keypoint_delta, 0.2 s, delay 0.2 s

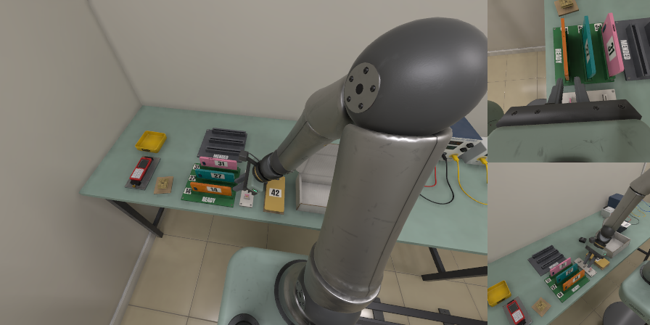R -23 602 336, -61 79 10, 15 -1 99, 22. Camera 709, 0 81 59, 100 0 0

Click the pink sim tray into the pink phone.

R544528491500500499500500499
